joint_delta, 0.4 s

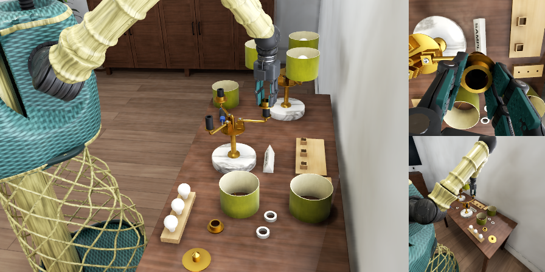R joints 140 32 14 105 -48 -47 -4, 725 -348 293, 0 -1 -100, 52 -86 0, 35. Torso joints 688. Base. Camera 0 -1370 937, 35 77 -53, 89 -46 -7

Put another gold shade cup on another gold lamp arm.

R496498499500499506501490 B500500500
